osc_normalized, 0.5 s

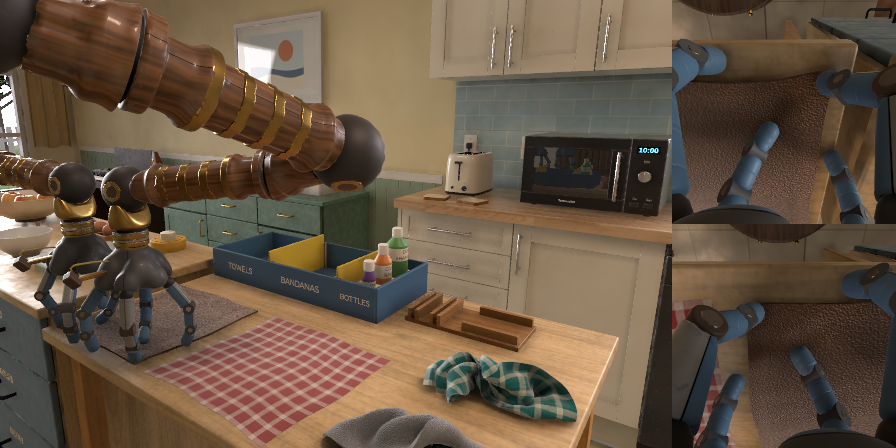R 364 44 23, -2 -2 -100, 70 71 -3, 44, tips 0 -40 186, 82 0 179, 0 23 179, -82 0 179. L 360 234 19, 0 0 -100, -71 70 0, 56, tips 0 55 178, 82 0 179, 0 -21 178, -82 0 179. Base. Camera -69 -758 437, 77 60 -23, 62 -79 0

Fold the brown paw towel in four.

[0.000, 0.002, 0.000, 0.001, -0.008, 0.004, 0.72, 0.000, 0.048, -0.009, 0.000, 0.000, 0.000, 0.000, 0.000, 0.000, 0.000, 0.000, 0.000, 0.000, 0.000, 0.000, 0.000, 0.000, 0.000, 0.41, 0.000, 0.000, 0.000, 0.000, 0.000, 0.000, 0.000, 0.000, 0.000, 0.000, 0.000, 0.000, 0.000, 0.000, 0.000]
